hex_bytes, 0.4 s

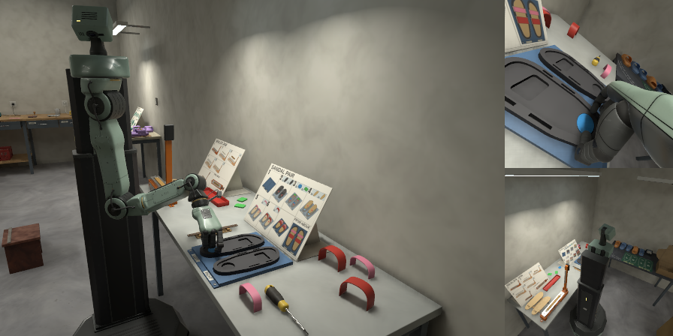R -143 619 1113, 0 100 -1, 48 -1 -88, 27, tips 22 24 129, 23 88 130, 8 53 79, -13 50 70. Base. Camera 644, 0 26 97, 100 -1 0

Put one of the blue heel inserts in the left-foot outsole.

800800800800800800AB97F67E18147F482881180080986B8017ED860800800800
